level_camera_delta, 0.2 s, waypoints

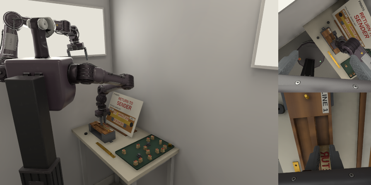R -301 641 1335, 0 100 1, 75 0 66, 19. L -456 126 1364, 10 99 12, 99 -10 3, 110. Base. Camera 738, 0 28 96, 100 1 0

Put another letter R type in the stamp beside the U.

R502505498500500500491 L500500500 B500500500
